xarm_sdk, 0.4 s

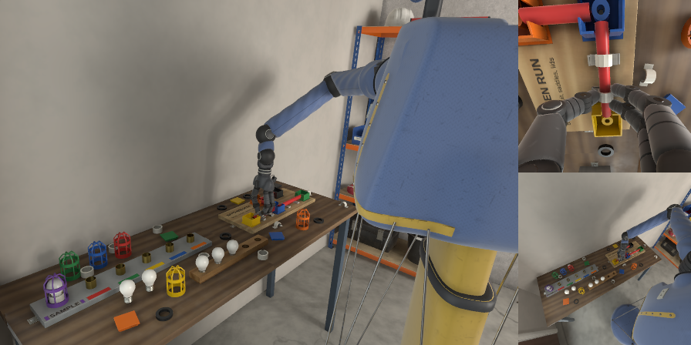R 543 -480 59, 3 4 -100, -83 55 -1, 17, tips 0 -20 176, 15 20 178, -15 19 178. Base. Camera 239 964 744, 21 -92 -32, -97 -23 5
arm.set_servo_cartesian([543.1, -480.2, 59.1, -179.7, 3.2, -123.4])
arm.set_gripper_position(92)
arm.move_thumb(0.0, -19.7, 176.2)
arm.move_index(15.2, 19.8, 177.7)
arm.move_middle(-15.2, 18.8, 177.6)
base.move(0.0, 0.0, 0.0)

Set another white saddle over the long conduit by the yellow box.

arm.set_servo_cartesian([543.1, -480.3, 52.0, -179.7, 3.2, -123.4])
arm.set_gripper_position(8)
arm.move_thumb(0.0, -12.1, 173.2)
arm.move_index(15.2, 12.5, 175.4)
arm.move_middle(-15.2, 14.2, 176.5)
base.move(0.1, 0.0, 0.0)
